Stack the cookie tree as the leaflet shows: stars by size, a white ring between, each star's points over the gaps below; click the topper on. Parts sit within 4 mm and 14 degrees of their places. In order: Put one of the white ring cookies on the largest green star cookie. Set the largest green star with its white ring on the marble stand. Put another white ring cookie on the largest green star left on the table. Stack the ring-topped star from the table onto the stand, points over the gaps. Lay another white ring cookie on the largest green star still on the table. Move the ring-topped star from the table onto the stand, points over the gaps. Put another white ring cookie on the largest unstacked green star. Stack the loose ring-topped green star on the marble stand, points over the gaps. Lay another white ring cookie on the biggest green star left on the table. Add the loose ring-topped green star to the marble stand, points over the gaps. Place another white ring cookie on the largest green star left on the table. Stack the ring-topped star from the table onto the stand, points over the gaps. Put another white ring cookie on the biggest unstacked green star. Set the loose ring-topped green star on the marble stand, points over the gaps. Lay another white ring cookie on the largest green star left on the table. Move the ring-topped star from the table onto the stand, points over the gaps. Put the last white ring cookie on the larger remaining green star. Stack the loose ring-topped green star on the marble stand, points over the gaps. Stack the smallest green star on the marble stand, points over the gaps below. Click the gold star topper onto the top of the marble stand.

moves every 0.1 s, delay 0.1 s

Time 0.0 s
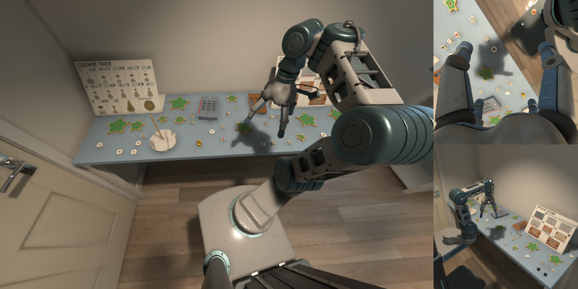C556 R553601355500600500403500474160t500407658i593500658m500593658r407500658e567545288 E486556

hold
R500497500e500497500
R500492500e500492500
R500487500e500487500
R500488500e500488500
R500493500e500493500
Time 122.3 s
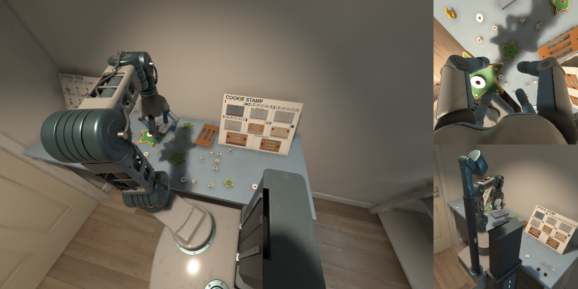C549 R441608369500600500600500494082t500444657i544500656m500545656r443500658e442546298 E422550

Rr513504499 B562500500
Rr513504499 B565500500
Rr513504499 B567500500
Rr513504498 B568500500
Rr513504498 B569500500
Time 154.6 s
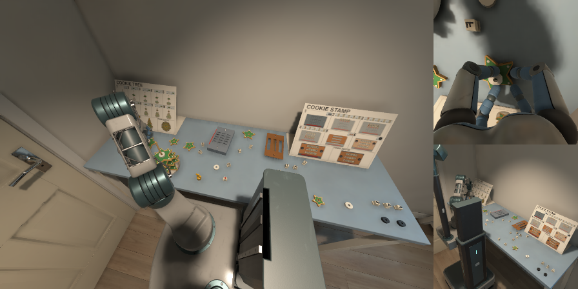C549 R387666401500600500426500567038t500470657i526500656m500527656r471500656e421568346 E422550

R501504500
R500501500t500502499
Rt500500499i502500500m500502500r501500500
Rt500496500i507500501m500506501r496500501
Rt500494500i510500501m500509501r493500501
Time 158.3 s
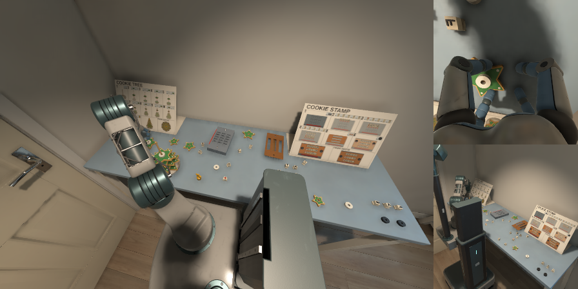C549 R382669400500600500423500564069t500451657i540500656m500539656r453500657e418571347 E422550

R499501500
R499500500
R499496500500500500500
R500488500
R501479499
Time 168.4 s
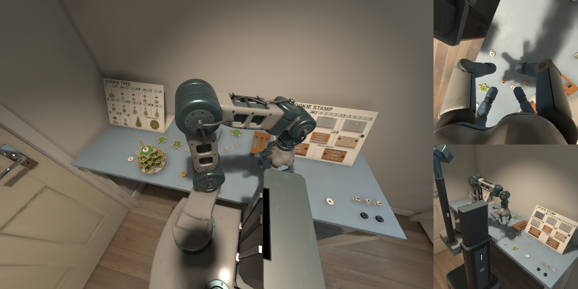C549 R559631331500600500545500589059t500461658i539500657m500539657r461500657e491546318 E422550

B437500499
B439500499
B443500499
R499500500 B449500499
B457500499
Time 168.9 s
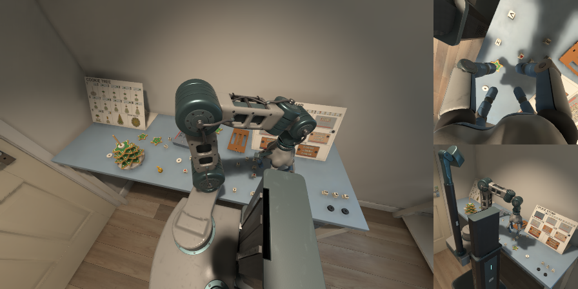C549 R558632331499600500545500589059t500461658i539500657m500539657r461500657e490546318 E422550

B467500500
B479500500
B491500500
hold
hold
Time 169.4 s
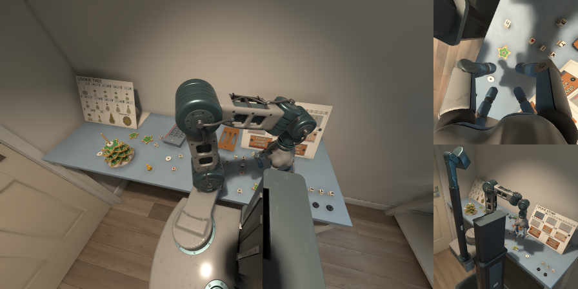C549 R558632331499600500545500589059t500461658i539500657m500539657r461500657e491546318 E422550

hold
hold
hold
hold
R503502500500499500500
R510509499500497500500
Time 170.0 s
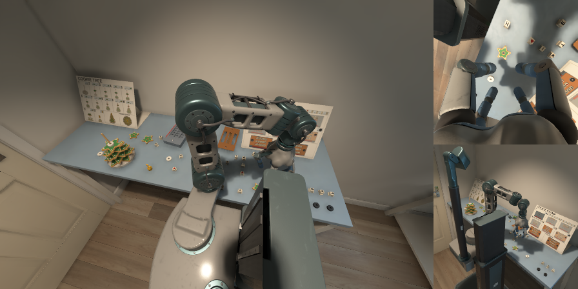C549 R559632331500600500544500590059t500461658i539500657m500539657r461500657e491546318 E422550

R520519498500495500500
R530529498500493500500
R535538496500490500500
R535543495500489499500
R532544494500490499500
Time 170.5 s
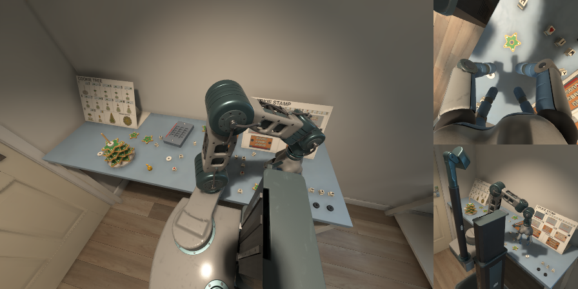C549 R574649330499600500531501595059t500461658i539500657m500539657r461500657e513548320 E422550

R526539494500491499500
R518530494500493499500
R509517496500496499500
R503506499
hold
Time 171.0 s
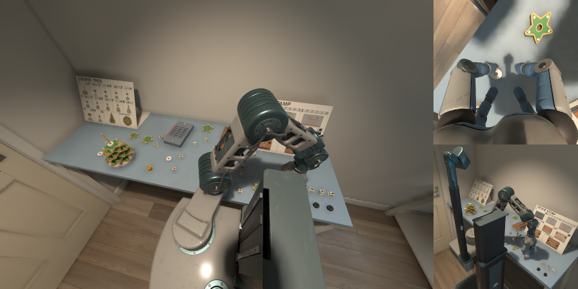C549 R583662327499600500520501598059t500461658i539500657m500539657r461500657e527552320 E422550

R500500500501500499500
hold
R499501500
R499508501
R499515500
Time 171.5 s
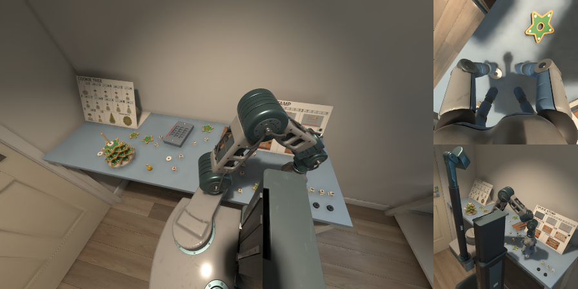C549 R583663328500600500520500598059t500461658i539500657m500539657r461500657e527552320 E422550

R500515500
R500511500t500501500i499500500r501500500
R499508500t500504499i495500499m500495499r505500499
R499506500t500504500i496500500m500496500r504500500
R500503500t500503499i496500499m500495499r504500499
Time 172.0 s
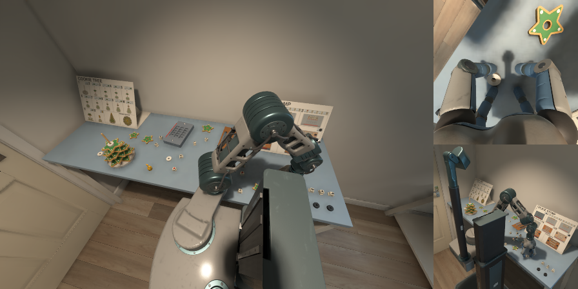C549 R582669328500600500520500598055t500463657i537500657m500537657r464500657e531554321 E422550

Rt500506499i492500498m500492498r508500498
Rm500492498
Rt500505499r506500498
Rt500505499i496500499m500496499r504500499
Rm500497499r504500499
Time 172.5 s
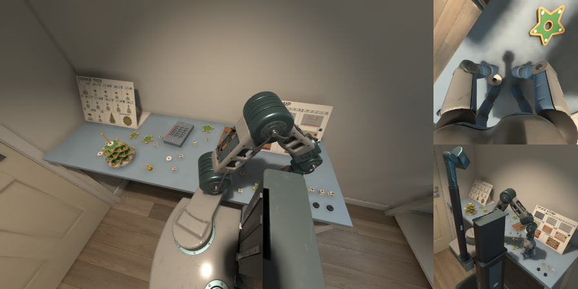C549 R582669327500600500521500598043t500467656i529500655m500529655r470500655e531554321 E422550

Ri498500500
Rt500504500i498500500m500498500
R500500501i500500501m500500501r502500500
R500498501t500503500
R499492502500499500500
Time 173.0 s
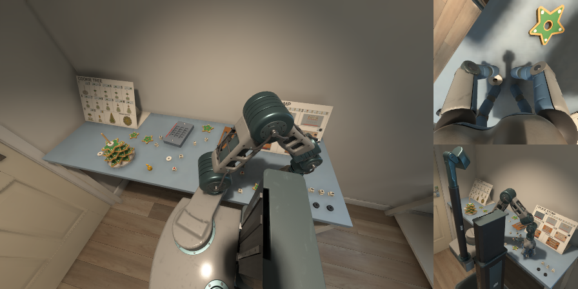C549 R582669328500600500520500598039t500469657i528500656m500527655r470500656e531554320 E422550

R497483504500497500500r503500499
R488478513500492500500t500502500
R477477524500485500500r503500500
R469481532500480500500
R465486536500478500500
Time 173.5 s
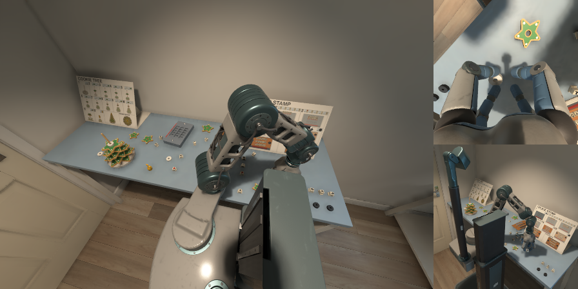C549 R574659337501600500500500600039t500470657i528500656m500527656r471500656e518550323 E422550

R464489538500477501500i499500500m500499500r504500499
R463490539500476501500
R462492538500475501500r504501499
R463493538500474500500t500502500r504501499
R464493539500473500500r503501499
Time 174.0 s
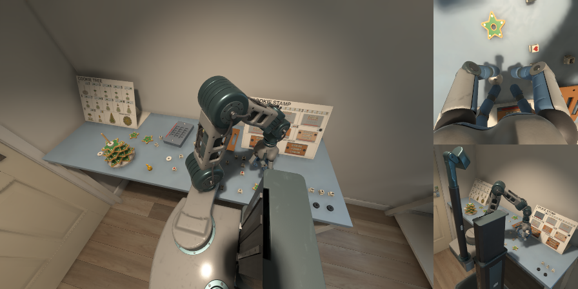C549 R553654358500600500455501589038t500470657i527500656m500526656r472500657e502548328 E422550

R463494539500472501500r503501499
R463495539501472501500
R463497538501472500500
R463499538500472500500
R462500539500472500500t500503499i499500500m500499500r504501499
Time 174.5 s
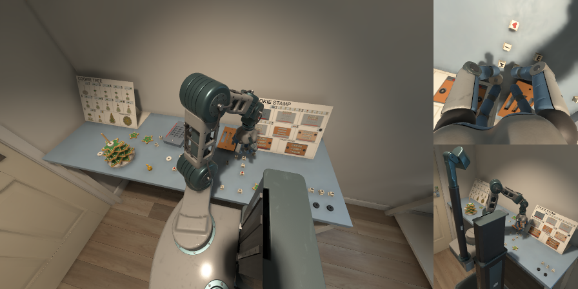C549 R533651379500600500416501554037t500470657i527500656m500526656r472500657e493548333 E422550

R463502539500473501500
R463503539501473501500
R463505539501473500500r504501498
R463505538501473500500r504501498
R463506538500474500500r504501498
